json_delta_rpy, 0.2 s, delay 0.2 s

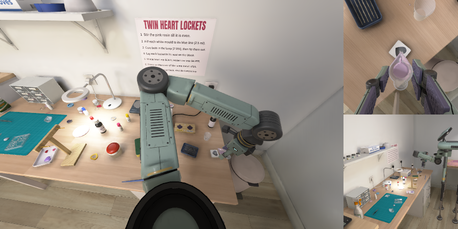R 506 -226 69, 13 13 -98, 71 -70 0, 41. Base. Head 4 45. Camera 237 5 576, 70 5 -71, 7 -100 0

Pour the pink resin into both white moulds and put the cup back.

{"arm": {"grip": 0.33}}
